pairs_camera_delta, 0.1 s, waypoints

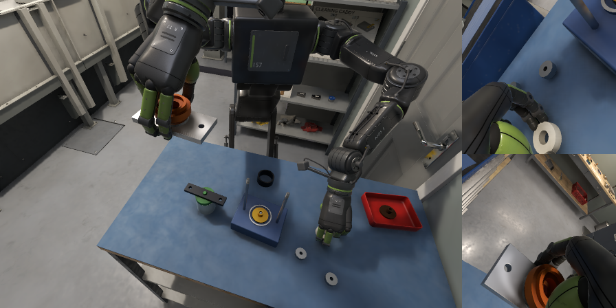R -92 -59 362, -17 61 77, -39 68 -62, 53, tips 15 12 124, 23 80 125, 6 80 125, -10 43 56, -22 42 51. L 271 226 645, 15 72 68, 39 -67 63, 33, tips 15 -20 124, 24 -69 125, 6 -68 126, -10 -40 59, -21 -40 54. Base. Camera 639, 2 -67 -74

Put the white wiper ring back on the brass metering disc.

R: position x=+0 y=-1 z=-1 rotation rx=-0.2 ry=+0.4 rz=+0.2 grip=-15 thumb thumb_x=+0 thumb_y=+16 thumb_z=-2 index index_x=+0 index_y=-7 index_z=-1 middle middle_x=+0 middle_y=-8 middle_z=-2 ring ring_x=+0 ring_y=+0 ring_z=+0 little little_x=+1 little_y=-2 little_z=+2 | L: position x=-4 y=-24 z=-9 rotation rx=-0.2 ry=+0.1 rz=-0.1 grip=-15 thumb thumb_x=+1 thumb_y=-9 thumb_z=-1 index index_x=-1 index_y=+5 index_z=-1 middle middle_x=+0 middle_y=+5 middle_z=-1 ring ring_x=+0 ring_y=-1 ring_z=-2 little little_x=+0 little_y=-1 little_z=-1 | base forward=+0 left=+0 turn_left=+0.0
